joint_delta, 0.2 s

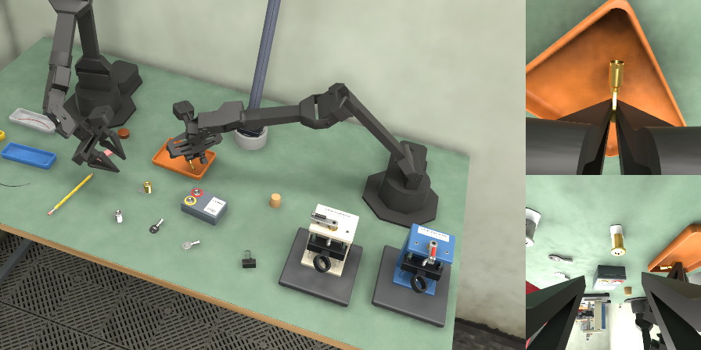R joints 15 2 127 57 62 -118, 331 -245 100, -12 73 -67, -99 -16 0, 46. L joints 72 47 57 21 63 -64, 179 -123 30, -23 -33 -91, 78 -63 3, 1. Camera 1203 338 1106, -69 -16 -71, -32 94 9

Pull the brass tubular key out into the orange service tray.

R489491496488515506500 L500502502501496499499
